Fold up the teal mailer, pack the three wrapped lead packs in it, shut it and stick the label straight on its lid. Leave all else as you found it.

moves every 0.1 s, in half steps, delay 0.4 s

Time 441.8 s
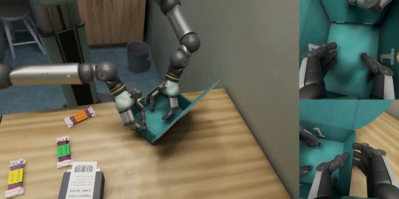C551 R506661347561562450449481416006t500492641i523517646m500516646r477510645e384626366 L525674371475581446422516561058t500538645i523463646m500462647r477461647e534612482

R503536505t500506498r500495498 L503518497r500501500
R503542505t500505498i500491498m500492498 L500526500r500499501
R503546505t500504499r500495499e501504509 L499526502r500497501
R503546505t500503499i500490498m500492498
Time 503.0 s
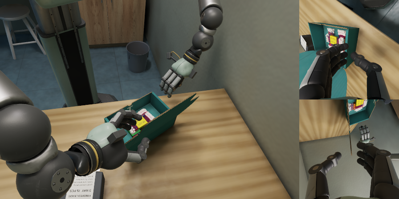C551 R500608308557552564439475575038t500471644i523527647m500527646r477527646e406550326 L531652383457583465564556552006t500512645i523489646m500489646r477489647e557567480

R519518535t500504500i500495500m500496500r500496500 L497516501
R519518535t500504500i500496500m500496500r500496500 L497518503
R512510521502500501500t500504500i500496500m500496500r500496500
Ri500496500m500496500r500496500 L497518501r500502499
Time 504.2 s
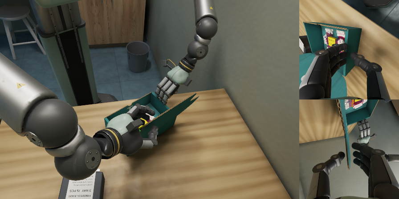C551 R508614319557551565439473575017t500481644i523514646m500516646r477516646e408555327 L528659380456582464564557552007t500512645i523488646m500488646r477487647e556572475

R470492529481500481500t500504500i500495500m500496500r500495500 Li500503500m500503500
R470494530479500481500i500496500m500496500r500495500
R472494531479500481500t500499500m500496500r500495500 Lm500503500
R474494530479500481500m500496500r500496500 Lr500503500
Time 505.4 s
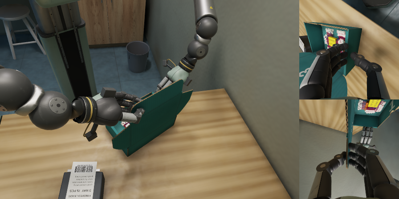C551 R499614330575552542439527574000t500489644i523506647m500504645r477503645e372561323 L528659380456582464564557551006t500512645i523489647m500489647r477489647e556572475

R496510499470500474500
R499510497470500474500
R499512497468500474500 Lr500502499
R496512499468500475500
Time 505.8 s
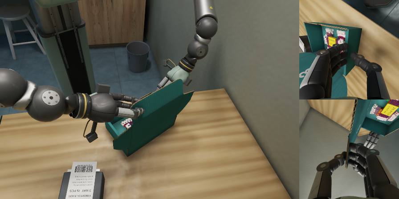C551 R499615330584545531447553566000t500489644i523507647m500504645r477502644e365564324 L528659380456582464564557551006t500512645i523489647m500489647r477490647e556572475

R496514499470500476500i500478489r500492496
R497514497470498474500 Li500502500r500502500
R497516497470498474500
R497516497470500474500
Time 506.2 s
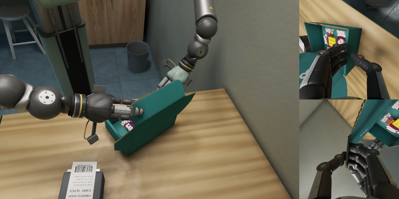C551 R499616331591535522459575551000t500489644i523507647m500504645r477502644e361568326 L528659380456582464564557551006t500512645i523489647m500489647r477489646e556572475

R497516497468500474500
R499518497468500475500
R499518497470500476500
R497516497470500474500
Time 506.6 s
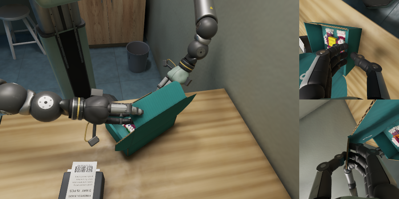C551 R499619331596524517471589535000t500489644i523507647m500504645r477502644e360573327 L528659380455582464564557551006t500512645i523489647m500489647r477489646e556572475

R499516497470500474500
R499518496468500475500e525532508
R499518496468500475500
R499516497470500474500
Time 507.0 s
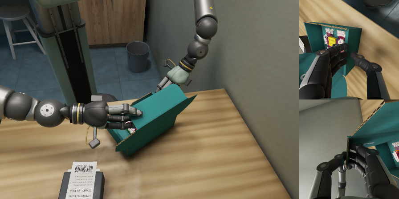C551 R499622331599507513491599511000t500489644i523506647m500504645r477502645e361582330 L528659380456582464564557551006t500512645i523489647m500489647r477489646e556572475

R499516497470498474500
R499516497470498476500 Lm500503499
R499514497470500476500
R499514496470500476500i500481490m500489495 Lr500502500
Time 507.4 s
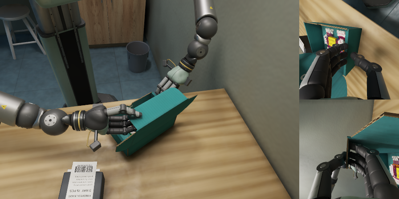C551 R499625330599492512510599488000t500489644i523506647m500504645r477502645e366589332 L528659380455582464564557551006t500512645i523489647m500489647r477489646e556572475

R501516496470500476500 L496518505i500504499
R502514494470500476500 Lm500504499
R499510496480500483500 Li500506498m500505499
R499506496 Li500507497r500504500
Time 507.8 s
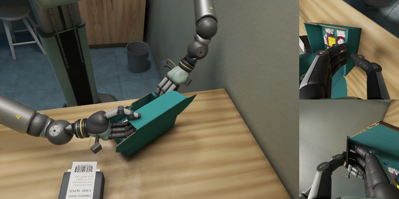C551 R499627330596477516527591467000t500489644i523505647m500504645r477502645e372597336 L528659379456582464564557551007t500512645i523487647m500488647r477488647e556572475

Li500508497m500506499
Lr500505499
R500500500500500500500t500525485i500480488r500493497 Li500504498m500507498
Li500498500m500508497r500506498
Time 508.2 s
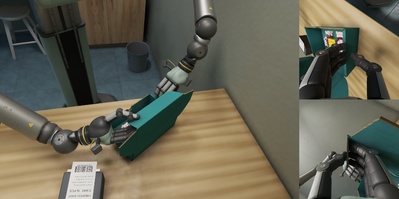C551 R499629330592468520538580454000t500489644i523505648m500504645r477502644e377603339 L528659379456582463564558551008t500512645i523486648m500487647r477487647e556572475

Li500497501m500509497r500507498
Lm500509497
R500500500500500500500 Li500498501m500509497r500507498
Lm500510497
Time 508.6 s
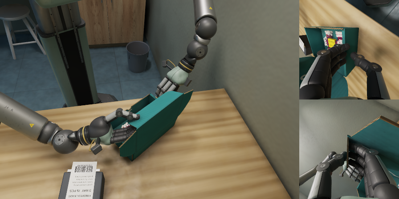C551 R499629331593468520538581455000t500489644i523506648m500504645r477502644e377603339 L528659379456582463564557551008t500512645i523493645m500486648r477487648e556572475

Lr500508497
Ri500479487r500493498 Lm500511496
Rt500524486i500481490r500494498
Rt500512495i500490495m500495498r500497499 Lm500511496r500508497
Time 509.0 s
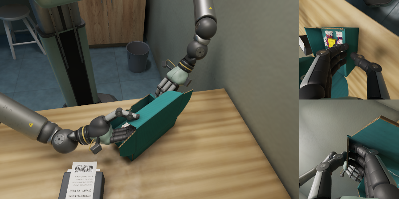C551 R499629331593468520538581455000t500489644i523506648m500504645r477502644e376602339 L528659379456582463564558551008t500512645i523490646m500487647r477487647e556572475

Rt500499500i500501500m500500501r500500499 Lm500511496
Rm500501500
Rr500501500 Lm500511496r500508497
Rt500501499i500500499m500501499r500502500 Lm500512496
Rt500501499i500501499m500502500r500503501
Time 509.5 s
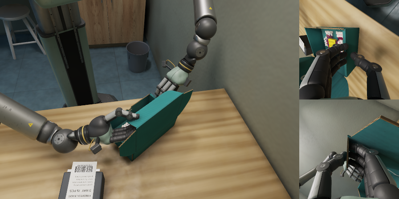C551 R499629331593468520538581455000t500488645i523507648m500505646r477502644e376602339 L527659379456582463564558551007t500512645i523489646m500488647r477488647e556572475

Rt500498499i500506499m500507500r500507501
Rt500493499i500513499m500512501r500513502 Lm500512496
Rt500488498i500516498m500514501r500516501 Lr500508497
Rt500486498i500520498m500514501r500515501
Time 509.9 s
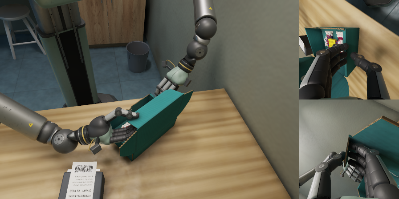C551 R499629330592467520538580454004t500484645i523508648m500506645r477503644e376603339 L527659378456582463564558551007t500512645i523489646m500488647r477488647e556572475

Rt500488499i500519499r500511501 Lm500513496r500509498
Rt500492499i500515500r500506501
Rt500499500i500506501m500499500r500499500
R501500503t500515497i500493500m500492498r500492498
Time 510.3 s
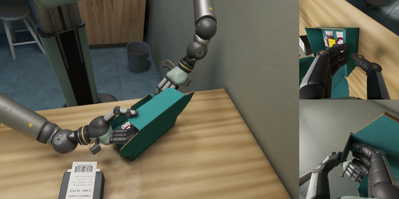C551 R499629330592467520538580454030t500472644i523521645m500520646r477519646e376603339 L527659378456582463564558551007t500512645i523489646m500488647r477489646e556572475

Rt500527493i500485498m500487496r500487496 Lr500508497
Rt500532489i500481497m500485495r500485495
Rt500523492i500488498m500491497r500491497 L502510513
Rt500489505i500506503m500512504r500513504 L504494514
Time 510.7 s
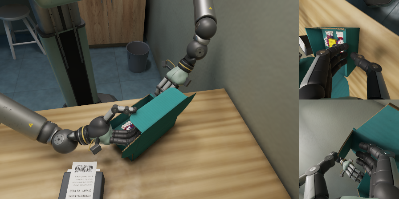C551 R499629330593468520538581455037t500467644i523530645m500522646r477521646e376603339 L527659378456582463564558551006t500512645i523489646m500489647r477489647e556572475

R483498493496500499500t500480509 L511474526m500509496
R457494483494500498500t500477508i500510503m500514504 L519450539m500495501r500501500
R440492477t500485504i500504501m500506501 L528440538495514494500t500503500i500497500m500489502r500491502
R434488477i500501500m500501500r500501500 L535436517485538487500t500506500i500493500m500486502r500487502
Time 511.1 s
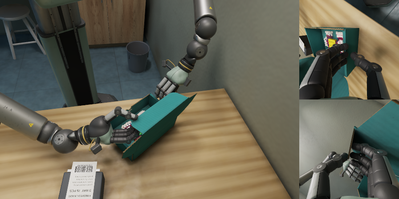C551 R499629330593468520538581455006t500488639i523516644m500512643r477512643e376603339 L528659380456583464564556552000t500513645i523489646m500497644r477493646e556572476

R443488480510492509500t500499500i500501500m500502500r500502500 L537436497476554482500t500509500i500490500m500486502r500485501
R461492484523482526500t500505498 L539438489475558480500t500511500i500489500m500487501r500487500
R472492489534478540500t500507498m500501500 L540440491475556480500t500510500i500490500m500490500r500489500
R473492492536478545500 L540438491474556482500i500494500
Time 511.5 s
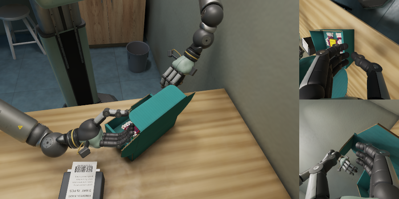C551 R490628327592468521538579453040t500467647i523525647m500525647r477524647e371601338 L533649386456583465570556545006t500514645i523488646m500491645r477491646e557567482

R472492496536482545500 L540442487474558484500e501452456
R473494494536484547500 L543448476474558484500r500499500
R473494492538488547500 L545458464474556482500
R474492488537492549500 L542470452474556484500
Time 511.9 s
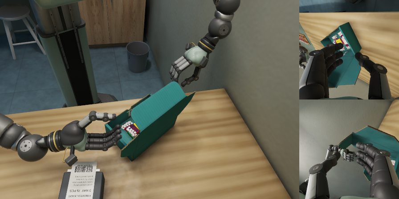C551 R481627323595487529520595477037t500471646i523526647m500526647r477526647e358586332 L543634384454583469588547495033t500526645i523475646m500476646r477475646e558556478

R477492487535494550500 L538480451476552484500
R479492485535496550500e502448488 L533486454477548487500
R486492485533500550500e515454486 L526490464480538490500
R496490480530502551500e526456485 L519492472486526491500
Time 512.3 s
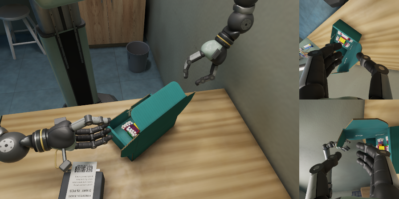C551 R475626322593511536486599506036t500472645i523526647m500526647r477526647e350573330 L552625376451583473581532451035t500527645i523474646m500474646r477474646e556547463

R505488478530506553500 L510496486491516495500
R513488479530508553500
R519490481527512554500
R519492485525514554500
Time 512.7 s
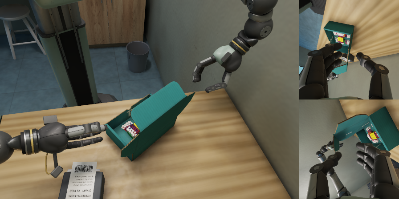C551 R472625317584534542452582530036t500472645i523526647m500526647r477526647e351562328 L558623367450583475565517426035t500528645i523474646m500474646r477474646e550542447

R522490484523518553500
R520492483519520554500
R519490485517522553500
R521490486517524553500 L499498504
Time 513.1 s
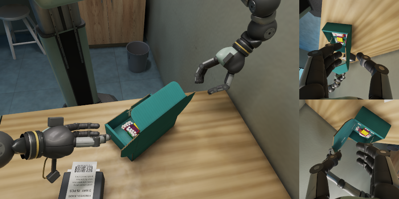C551 R475623312570555546429548550036t500472645i523526647m500526647r477526647e363555324 L559623366450583475563515424035t500528645i523474646m500474646r477474646e549542445

R521492488514524550500
R518494489509522545500
R513494491506518535500
R508496494502514526500
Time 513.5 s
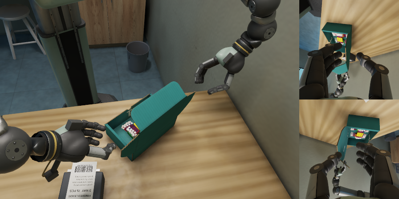C551 R479622308552573545427510568036t500472645i523526647m500526647r477526647e381547322 L559623366450583475563515424035t500528645i523474646m500474646r477474646e549542445

R503496497502508515500
hold
hold
hold
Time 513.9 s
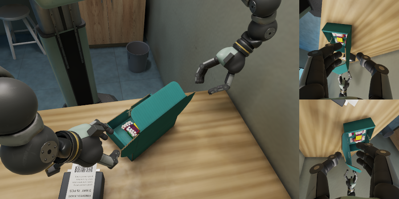C551 R482621306538582544437488577036t500472645i523526647m500526647r477526647e395542323 L559623366450583475563515424035t500528645i523474646m500474646r477474646e549542445

hold
hold
hold
L496500505
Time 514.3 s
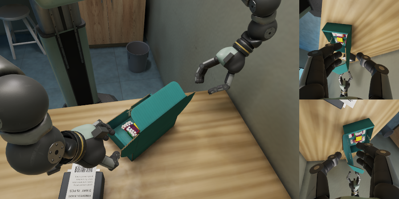C551 R482621305535583543439485578036t500472645i523526647m500526647r477526647e400541325 L559623366450583475563515424035t500528645i523474646m500474646r477474646e549542445

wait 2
R501502504 L494502505
R510518509498496499500 L482518503499496497500
R521534515497494497500t500503500i500498500m500498500r500498500 L469534499497490495500t500498500i500502500m500501500r500501500
R528542519495492496500t500506500i500495500m500495500r500494500 L465542498495488494500t500495500i500505500m500504500r500504500
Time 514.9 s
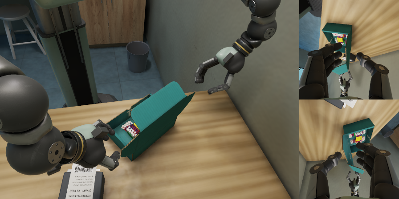C551 R483621305535583543439485578036t500472645i523526647m500526647r477526647e400541325 L559623367450583475563515424035t500528645i523474646m500474646r477474646e550542446

R528542519493492496500i500495500m500495500 L465540498495488496500t500495500
R528542517494492494500t500506500i500495500m500495500r500494500 L465540498495490496500t500495500i500505500m500504500r500504500
R524538516495492494500t500506500i500495500m500495500r500494500 L466536496495490496500t500495500i500505500m500504500r500504500
R514524510t500506500i500495500m500495500r500494500 L478522497497494497500t500495500i500505500m500504500r500504500
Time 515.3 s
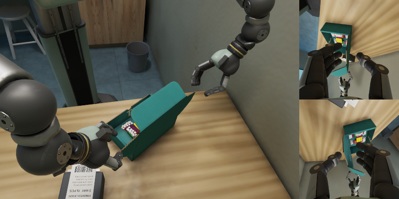C551 R486626307535583543436487576034t500473645i523525647m500525647r477525647e404545325 L555628366453584472566513426034t500527645i523475646m500475646r477474646e553547453

Rt500506500i500495500m500495500r500494500 L491506501t500495500i500505500m500504500r500504500
Rt500506500i500495500m500495500r500494500 Lt500495500i500505500m500504500r500504500
Rt500506500i500495500m500495500r500494500 Lt500495500i500505500m500504500r500504500
R497498503t500506500i500495500m500494500r500494500 Lt500495500i500505500m500504500r500504500
